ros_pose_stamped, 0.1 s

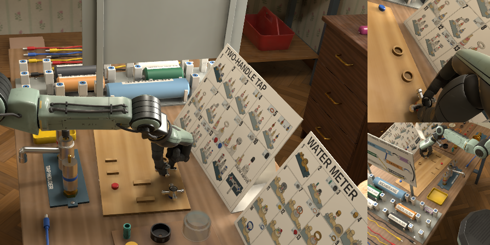R 718 139 48, 0 0 -100, 67 75 0, 5, tips 19 39 148, 21 74 150, 8 52 78, -13 50 70. Base. Camera 620 -978 929, 10 83 -55, 99 -6 9
pose: {position: {x: 0.7177, y: 0.1387, z: 0.0478}, orientation: {x: 0.356, y: 0.934, z: -0.001, w: 0.003}}
gripper: {position: 0.0051}
thumb: {thumb_x: 0.0189, thumb_y: 0.0389, thumb_z: 0.1483}
index: {index_x: 0.0209, index_y: 0.0740, index_z: 0.1499}
middle: {middle_x: 0.0085, middle_y: 0.0521, middle_z: 0.0779}
ring: {ring_x: -0.0134, ring_y: 0.0495, ring_z: 0.0702}
base: {forward: 0.0000, left: 0.0000, turn_left: 0.000}

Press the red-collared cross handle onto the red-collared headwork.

pose: {position: {x: 0.6994, y: 0.1428, z: 0.0747}, orientation: {x: 0.348, y: 0.938, z: -0.001, w: 0.003}}
gripper: {position: 0.0000}
thumb: {thumb_x: 0.0219, thumb_y: 0.0549, thumb_z: 0.1433}
index: {index_x: 0.0239, index_y: 0.0580, index_z: 0.1439}
middle: {middle_x: 0.0085, middle_y: 0.0531, middle_z: 0.0759}
ring: {ring_x: -0.0134, ring_y: 0.0497, ring_z: 0.0690}
